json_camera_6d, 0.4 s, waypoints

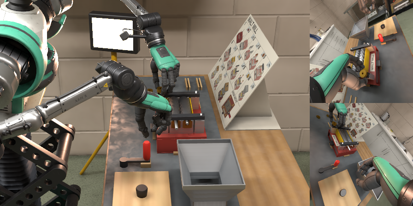R -9 71 1218, -1 87 49, 80 -29 52, 18, tips 15 31 124, 23 63 125, 6 64 125, -10 40 66, -21 39 60. L 21 -48 1542, -1 88 47, -52 -41 75, 31, tips 15 -24 124, 24 -70 125, 6 -69 125, -10 -40 66, -21 -40 59. Base. Camera 858, 0 -87 -49
{"right": {"position": [-0.009, 0.071, 1.218], "rotation": [-0.596, -0.395, 0.700, 0.803, -0.287, 0.522], "gripper": 0.018, "thumb": [0.015, 0.031, 0.124], "index": [0.023, 0.063, 0.125], "middle": [0.006, 0.064, 0.125], "ring": [-0.010, 0.040, 0.066], "little": [-0.021, 0.039, 0.060]}, "left": {"position": [0.021, -0.048, 1.542], "rotation": [-0.852, 0.238, -0.467, -0.524, -0.406, 0.749], "gripper": 0.031, "thumb": [0.015, -0.024, 0.124], "index": [0.024, -0.070, 0.125], "middle": [0.006, -0.069, 0.125], "ring": [-0.010, -0.040, 0.066], "little": [-0.021, -0.040, 0.059]}, "base": [0.000, 0.000, 0.000]}

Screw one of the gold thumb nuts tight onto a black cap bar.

{"right": {"position": [-0.009, 0.070, 1.217], "rotation": [-0.595, -0.395, 0.700, 0.803, -0.287, 0.522], "gripper": 0.018, "thumb": [0.015, 0.031, 0.124], "index": [0.023, 0.063, 0.125], "middle": [0.006, 0.064, 0.125], "ring": [-0.010, 0.040, 0.065], "little": [-0.022, 0.039, 0.060]}, "left": {"position": [0.020, -0.047, 1.541], "rotation": [-0.282, 0.449, -0.848, -0.959, -0.145, 0.243], "gripper": 0.031, "thumb": [0.016, -0.023, 0.124], "index": [0.024, -0.070, 0.125], "middle": [0.006, -0.070, 0.125], "ring": [-0.010, -0.041, 0.065], "little": [-0.022, -0.040, 0.058]}, "base": [0.000, 0.000, 0.000]}
